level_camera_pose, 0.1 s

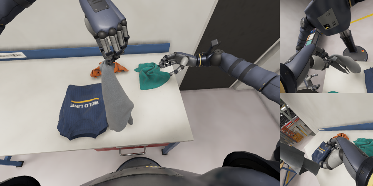R 125 442 420, -79 29 -53, -55 2 83, 60, tips 15 10 124, 21 84 125, 4 84 125, -13 85 122, -28 87 109. L -84 239 274, 3 100 -4, -59 5 80, 0, tips 21 -43 122, 22 -61 127, 4 -53 124, -12 -52 122, -27 -54 110. Base. Head -6 57. Camera 1593, 0 84 54, 100 0 0
R531610355421529447445502583060t500500500i500500500m500500500r500500500l500500500 L479560318503600496441505580000t500500500i500500500m500500500r500500500l500500500 B500500500 E500500

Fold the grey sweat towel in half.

R528612354422524443441501581060 L478560318502600496450505586000t496485494i499515495m500502499
